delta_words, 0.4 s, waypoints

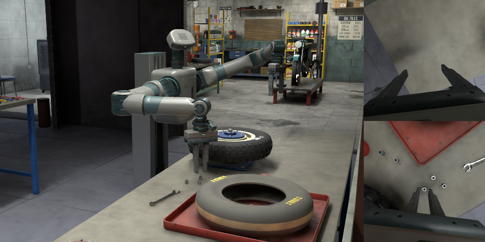R 76 550 1705, 0 100 1, -93 0 -36, 26. L 536 339 2480, 0 100 -1, -62 -1 -79, 114. Base. Camera 1354, 0 20 98, 100 0 0

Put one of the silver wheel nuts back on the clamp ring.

R down 27 tipnear 1 ccw 1 L right 0 B500500500
